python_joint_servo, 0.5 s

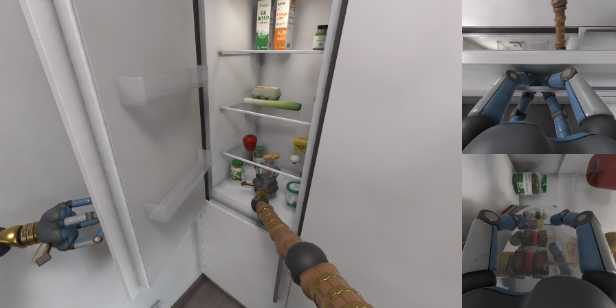R joints -1 59 -21 21 -94 -30 161, 1149 -266 155, 95 -33 0, -23 -68 70, 76, tips 0 -49 178, 46 -2 178, -1 47 177, -48 0 177. L joints 80 41 -61 104 124 -75 -15, 643 323 339, 34 -94 0, -66 -24 -71, 1, tips 0 9 170, 7 -2 171, -1 -12 175, -11 -1 175. Torso joints 348. Base. Head -3 26. Camera 135 -4 784, 89 -5 -44, -5 -100 0
right.servo_j([-0.015, 1.024, -0.373, 0.358, -1.641, -0.523, 2.814])
right.gripper.move(0.076)
right.move_thumb(0.000, -0.049, 0.178)
right.move_index(0.046, -0.002, 0.178)
right.move_middle(-0.001, 0.047, 0.177)
right.move_ring(-0.048, 0.000, 0.177)
left.servo_j([1.404, 0.724, -1.066, 1.823, 2.159, -1.313, -0.256])
left.gripper.move(0.001)
left.move_thumb(0.000, 0.009, 0.170)
left.move_index(0.007, -0.002, 0.171)
left.move_middle(-0.001, -0.012, 0.175)
left.move_ring(-0.011, -0.001, 0.175)
torso.move(0.348)
base.move(0.000, 0.000, 0.000)
head.move(-0.051, 0.452)

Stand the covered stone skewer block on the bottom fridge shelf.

right.servo_j([-0.010, 1.001, -0.346, 0.414, -1.610, -0.514, 2.753])
right.gripper.move(0.061)
right.move_thumb(-0.002, -0.019, 0.165)
right.move_index(0.009, 0.021, 0.158)
right.move_middle(0.021, 0.009, 0.158)
right.move_ring(-0.009, -0.020, 0.157)
left.servo_j([1.422, 0.719, -1.068, 1.837, 2.154, -1.316, -0.247])
left.gripper.move(0.000)
left.move_thumb(0.000, -0.002, 0.162)
left.move_index(-0.016, -0.001, 0.153)
left.move_middle(0.000, 0.020, 0.150)
left.move_ring(0.020, 0.000, 0.150)
